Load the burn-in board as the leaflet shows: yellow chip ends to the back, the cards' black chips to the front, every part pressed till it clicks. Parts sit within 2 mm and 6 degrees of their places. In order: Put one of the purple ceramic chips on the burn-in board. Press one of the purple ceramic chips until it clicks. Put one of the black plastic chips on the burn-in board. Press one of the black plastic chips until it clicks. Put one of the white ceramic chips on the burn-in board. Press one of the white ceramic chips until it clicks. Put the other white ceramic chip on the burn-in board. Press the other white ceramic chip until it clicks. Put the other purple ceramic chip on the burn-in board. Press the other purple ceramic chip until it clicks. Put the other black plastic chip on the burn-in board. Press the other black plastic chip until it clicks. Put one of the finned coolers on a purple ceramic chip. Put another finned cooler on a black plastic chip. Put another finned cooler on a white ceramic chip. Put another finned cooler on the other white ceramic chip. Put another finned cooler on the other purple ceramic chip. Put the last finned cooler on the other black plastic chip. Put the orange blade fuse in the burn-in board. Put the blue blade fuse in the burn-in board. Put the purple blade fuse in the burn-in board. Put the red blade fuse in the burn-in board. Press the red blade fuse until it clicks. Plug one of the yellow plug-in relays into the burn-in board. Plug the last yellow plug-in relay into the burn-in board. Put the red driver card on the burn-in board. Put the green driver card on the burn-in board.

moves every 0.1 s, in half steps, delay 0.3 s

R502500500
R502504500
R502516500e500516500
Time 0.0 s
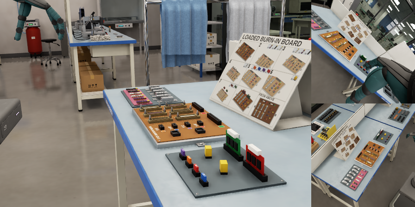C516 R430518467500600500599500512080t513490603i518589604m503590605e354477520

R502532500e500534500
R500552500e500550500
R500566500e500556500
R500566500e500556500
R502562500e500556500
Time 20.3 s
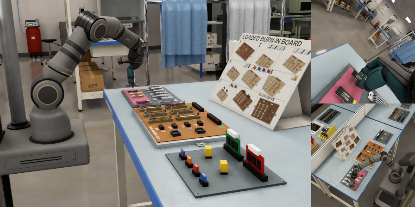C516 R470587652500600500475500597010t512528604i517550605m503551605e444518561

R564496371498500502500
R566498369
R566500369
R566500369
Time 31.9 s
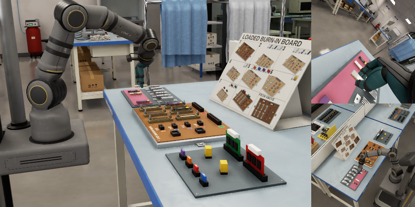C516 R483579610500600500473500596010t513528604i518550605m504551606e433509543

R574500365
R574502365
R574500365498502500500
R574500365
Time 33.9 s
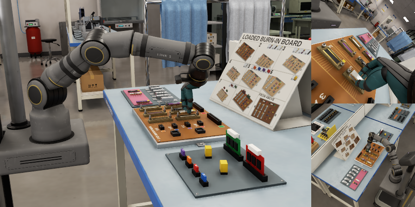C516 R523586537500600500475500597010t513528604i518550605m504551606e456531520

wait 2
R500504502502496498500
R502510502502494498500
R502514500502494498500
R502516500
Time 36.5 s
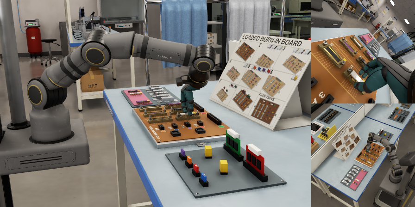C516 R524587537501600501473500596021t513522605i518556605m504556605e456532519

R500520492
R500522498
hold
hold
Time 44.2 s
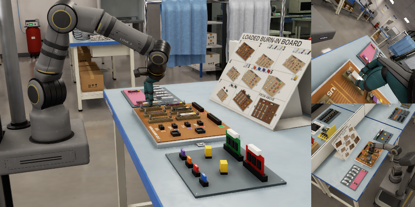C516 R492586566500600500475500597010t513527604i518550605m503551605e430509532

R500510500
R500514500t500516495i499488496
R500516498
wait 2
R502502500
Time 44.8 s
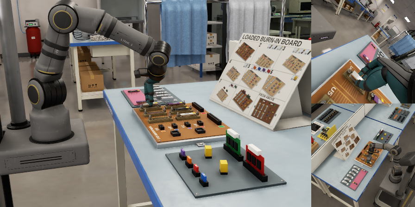C516 R492587566499600499475500597010t513527604i517550605m503551605e431509532

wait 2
Rt502513496i500492497m501496499
Rt501504499i500497499m500499500
Rt500499500i500501500m500501500
Ri500501500m500502500
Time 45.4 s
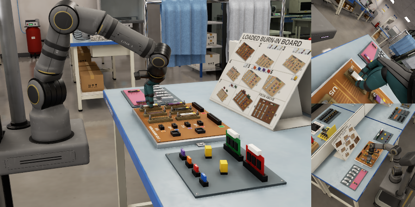C516 R492588566499600499475500597010t512527605i517550605m503551604e431509531

Rt499499500i500502500m500503500
Rt500498500i500503500
Rt500496500i500504500m499505501
Ri499504500m500502501
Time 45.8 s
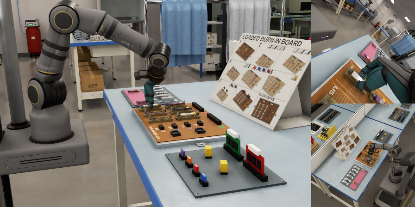C516 R492589566499600499475500597013t512525605i517551606m503551604e431509531

Ri500503500m500501500
Rt500500499
R500498500m500501500
R500488500t501501500i501500500
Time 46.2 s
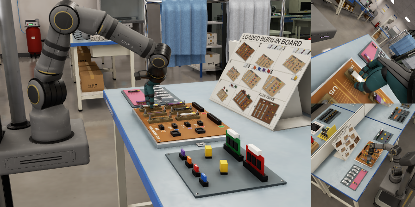C516 R492589566499600499475500597021t512522605i517555606m503555605e431509531

R500478496
R504478482
R505486468
R506502470
R504514480
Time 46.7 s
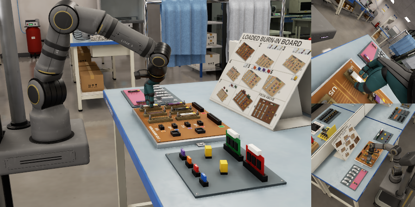C516 R492587566499600499475500597021t512522604i518556606m503556605e431509532

R502520492
R502520498
R502522498m501500501
hold
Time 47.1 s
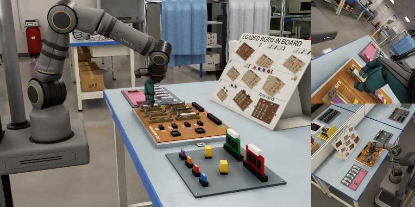C516 R492586562499600499475500597021t513522605i518556606m503556605e431509531

hold
hold
R502506496m500502501
R502490498
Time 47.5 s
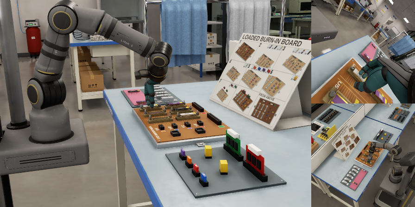C516 R492587562499600501475499597020t513522605i518555605m504555605e431509530

R498472508
R494458528m500502501
R485458564m500500501
R478472596500498500500m500499500
R472488622
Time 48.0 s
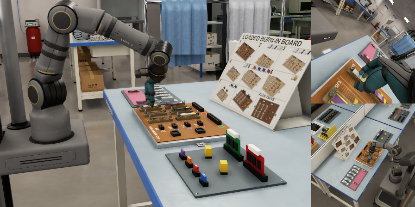C516 R492585562499600500476500597021t513522605i518556605m504557605e431509531

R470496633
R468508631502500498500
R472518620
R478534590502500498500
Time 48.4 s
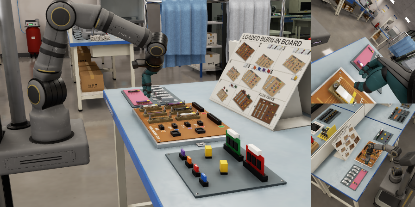C516 R489581577499600499475500597021t513522605i518556606m504556606e428507536

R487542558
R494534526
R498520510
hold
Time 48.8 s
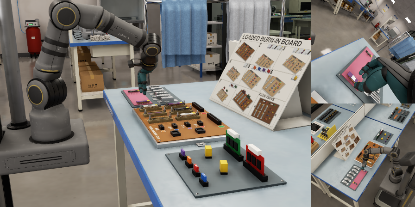C516 R484584595500600499475500597021t513522605i518556606m504556606e428507539

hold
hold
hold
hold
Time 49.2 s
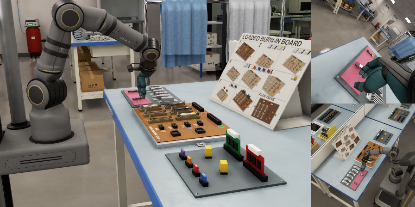C516 R484587597500600500475500597021t513522605i518556606m504556606e431508539

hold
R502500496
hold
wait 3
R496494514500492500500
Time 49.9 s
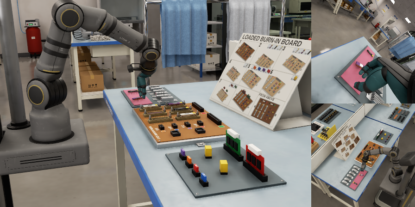C516 R484587597500600500475500597021t513522605i518556606m504556606e431508539

R490490528500482500500
R485488542500470500500
R483492548500464500500
R481496552500460500500
R483502552500462500500
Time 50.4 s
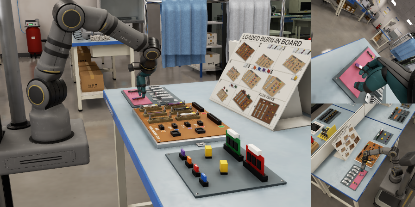C516 R483587599500600500470500595021t513522605i518556606m504556606e432508539

R483506548500468500500
R487510540500478500500
R490508526502486500500
hold
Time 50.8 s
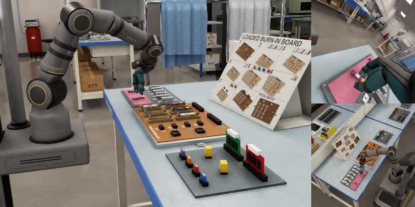C516 R480586607500600500451500587021t513522605i518556606m504556606e438511541

hold
R500500500500500500500
hold
hold
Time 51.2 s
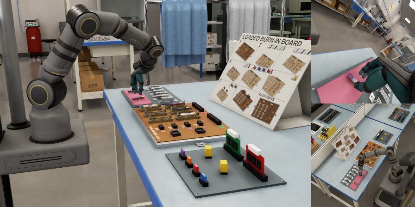C516 R479587612500600500444500583021t513522605i518556606m504556606e442513542

hold
R502510498
R502520498
R502530498
R500530498
R500522498
hold
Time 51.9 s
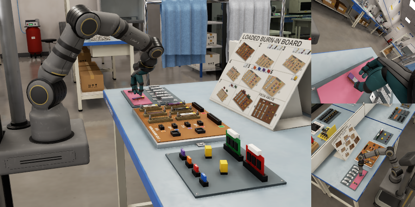C516 R479589612500600500444500583021t513522605i518556606m504556606e442514542

hold
Rt500503500i500496500m500496500
Rt500506500i500494500m500494500
Ri500494500
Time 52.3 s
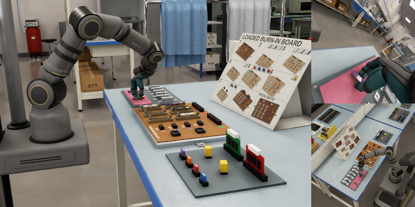C516 R479593611500600500444500583021t513522605i518556606m504556606e444515542

Rt500505500i500494500m500494500
Rt500503499i500497499m500498499
Rt501510497i499494498m500497498
Rt501516494i499491496m500496497
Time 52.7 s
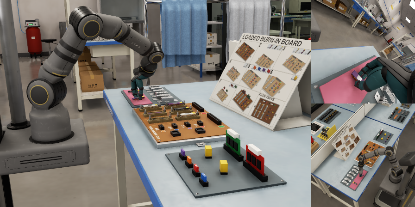C516 R479593611500600500444500583013t513526605i518552606m504552606e444515542

Rt502518494i499490496m500495498
R500494498i500489496m500494498
R502474492
R506452480500504500500t501517494
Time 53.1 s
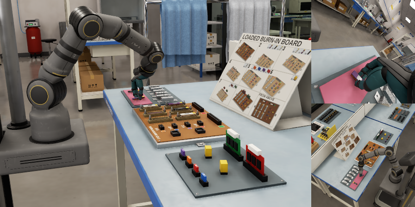C516 R479593611500600500444500583011t513527605i517550606m503551605e444515542

R517440446500510500500
R526446408500518500500
R534464375500522500500
R538480359500522500500
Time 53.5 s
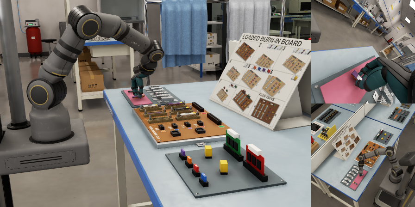C516 R479590611500600500444500583010t513527604i518550605m503550606e442514542

R540492353500522502500
R542498351500522502500
R542500349500524502500
R542500351498524500500
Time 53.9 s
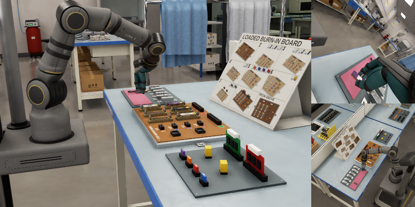C516 R484583594501600500453500588010t513527604i518550605m503551606e434509538

R540502353498524500500
R538508361498522500500e507512456
R530516385500516500500
R523524416500510500500
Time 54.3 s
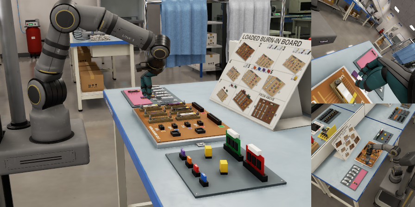C516 R490582571500600501465499594010t513527604i518550605m503551606e431508533

R513520452498506500500
hold
hold
hold
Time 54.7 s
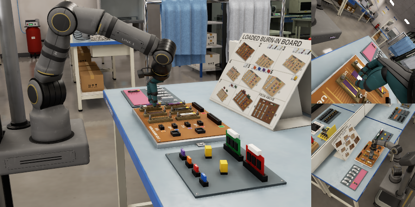C516 R495584551500600501474499597010t513527604i518550605m503551606e432510527

hold
hold
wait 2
R500500502
hold
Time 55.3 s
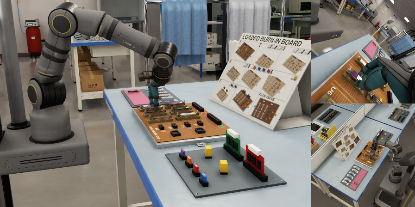C516 R496586549500600500476500597010t513527604i518550605m503551606e433511526

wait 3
R500504498504500500500
R500510496506500500500
R500514496
R500516498
hold
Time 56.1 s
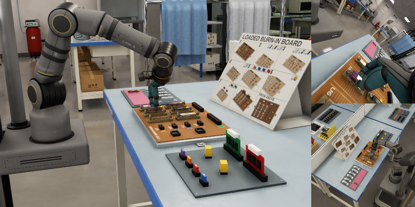C516 R496586549500600500476500597010t513527604i518550605m503551606e433511526

Rt503517494m501493497
hold
hold
Rt501509498i499494498m500497499
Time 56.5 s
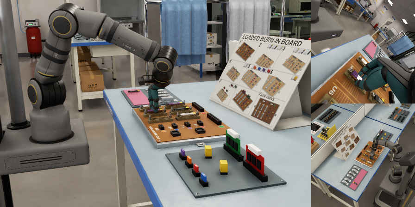C516 R496588549500600502476498597010t513527604i518550605m503550605e433512525

Rt499500500i499500500m499500500
Rt499499500i500501500m499501500
Rt500499499i501502500m500502500
R502502500t500499500i501502500m500503501
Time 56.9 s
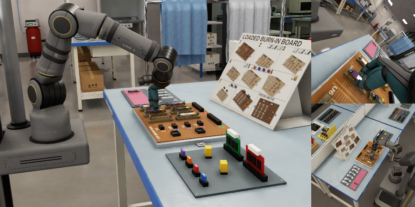C516 R496588549500600502476498597010t513527605i518550605m504550605e434512525

Rt500498500i500503500m500504501
Rt500496500i500504500m500506501
Rt500498500i500503500m500507501
Ri500502500m500506501
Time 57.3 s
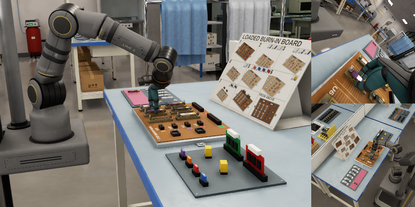C516 R496588549500600502476498597015t513524605i519552605m503551605e434512525

Rm500501500
R500494500
R500482500i499500500
R502478490
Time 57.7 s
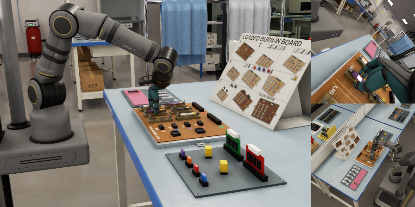C516 R496589549500600502476498597022t513522605i519556605m503558606e434512524

R504482474
R505494466
R504508474
R504516486
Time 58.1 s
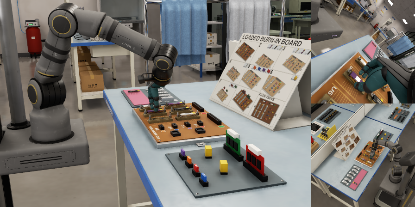C516 R496586548500600502476498597022t513522605i518556605m503557606e433511525

R502522496
R502522498
hold
hold
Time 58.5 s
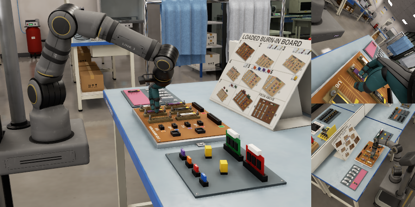C516 R497587544500600503475497597021t513522605i518556605m503557605e433512524

hold
R502506496i500501501
R502490500
R498474514i500502501
R491462538498500498500
R481460574i501500500
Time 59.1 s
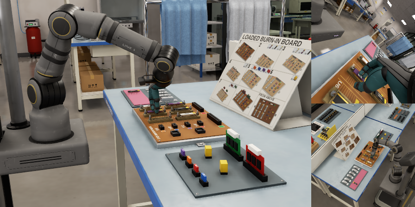C516 R496587545500600504476497597021t513522605i518555605m503556605e434513523

R474472606i500499500
R468484631
R466494643
R464498647498500500500
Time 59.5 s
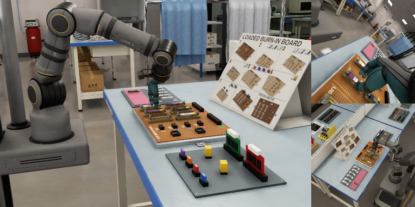C516 R495583549501600502476498597022t513522605i518557606m503557605e431510527

R464498647
R462498647
R462498647
R462500647
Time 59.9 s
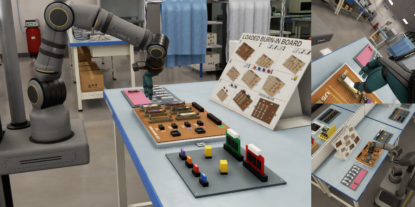C516 R490581570501600502476499597022t513522605i518556606m503557605e427507535

R464500647
R464500647
R464500647500498500500
R464498647
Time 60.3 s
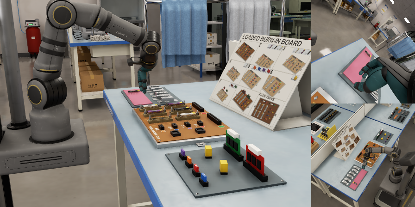C516 R484581593500600500476500597022t513522605i518556606m503557605e426506540

R466500647
R466508643
R470520633
R476534604
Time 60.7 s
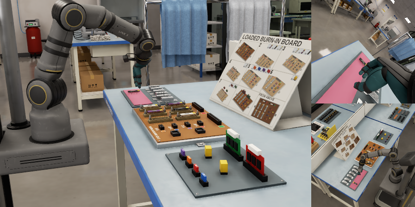C516 R478581617500600500475500597022t513522605i518556606m503557605e432508544

R485542570
R493534536
hold
R500506504500500500500
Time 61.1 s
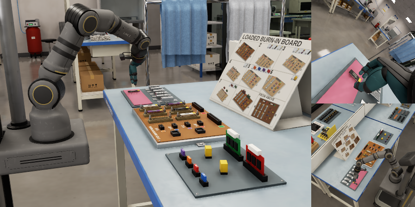C516 R473583638500600500474500597022t513522605i518556606m503557605e440513552

hold
hold
R502500498
hold
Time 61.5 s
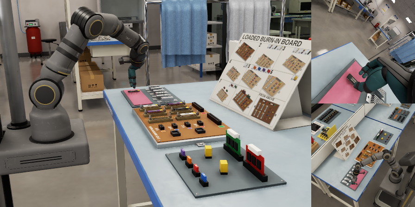C516 R472587643500600500475500597022t513522605i518556606m503557605e443515555

hold
R502500496
hold
hold
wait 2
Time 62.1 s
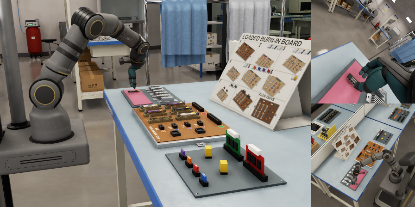C516 R472587643500600500475500597022t513522605i518556606m503557605e443515555

R502510498500502500500
R500520496
R500528496
R500530496
R502520498
hold
